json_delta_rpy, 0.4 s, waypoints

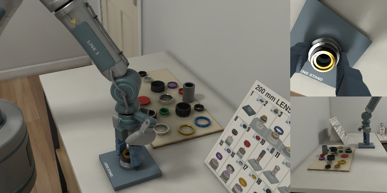R 446 -316 48, 3 -10 -99, 30 -95 10, 54. Base. Camera 172 -1038 757, 33 78 -53, 92 -40 0

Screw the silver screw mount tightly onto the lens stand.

{"arm": {"position": {"x": -4.3, "y": -0.5, "z": -0.5}, "rotation": {"roll": 0.4, "pitch": 0.5, "yaw": -7.8}, "grip": 0.46}, "base": {"forward": 0.2, "left": -0.1, "turn_left": 0.0}}
